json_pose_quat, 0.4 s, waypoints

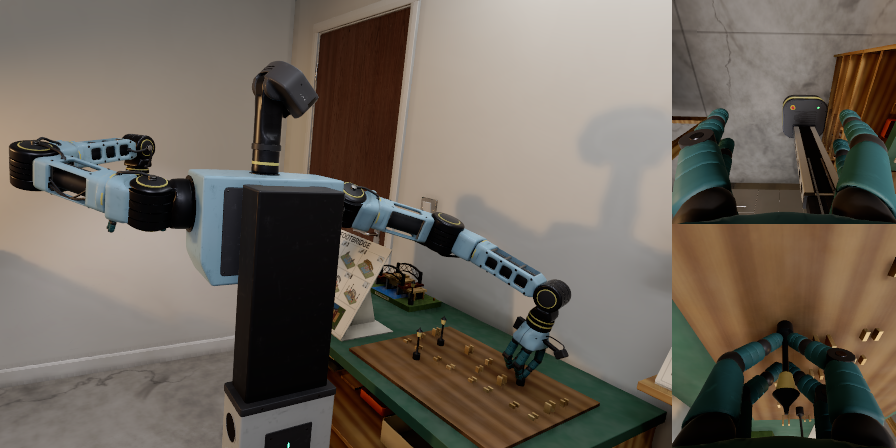R -254 -587 43, 25 0 -97, 1 100 0, 2, tips 19 -8 131, 19 10 131, -19 5 131, -19 -7 131. L 449 208 280, 0 0 -100, 0 -100 0, 112, tips 19 66 131, 19 -66 131, -19 -66 131, -19 66 131. Base. Camera -912 398 567, 84 -52 -18, -51 -85 9
{"right": {"position": [-0.254, -0.587, 0.043], "rotation": [0.129, 0.004, 0.992, 0.002], "gripper": 0.002, "thumb": [0.019, -0.008, 0.131], "index": [0.019, 0.010, 0.131], "middle": [-0.019, 0.005, 0.131], "ring": [-0.019, -0.007, 0.131]}, "left": {"position": [0.449, 0.208, 0.280], "rotation": [0.001, -1.000, -0.001, 0.000], "gripper": 0.112, "thumb": [0.019, 0.066, 0.131], "index": [0.019, -0.066, 0.131], "middle": [-0.019, -0.066, 0.131], "ring": [-0.019, 0.066, 0.131]}, "base": [0.000, 0.000, 0.000]}

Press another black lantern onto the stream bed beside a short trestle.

{"right": {"position": [-0.243, -0.591, 0.067], "rotation": [0.131, 0.003, 0.991, 0.008], "gripper": 0.001, "thumb": [0.019, 0.003, 0.126], "index": [0.019, -0.006, 0.123], "middle": [-0.019, -0.010, 0.123], "ring": [-0.019, 0.007, 0.123]}, "left": {"position": [0.448, 0.208, 0.280], "rotation": [0.000, -1.000, -0.001, 0.000]}}
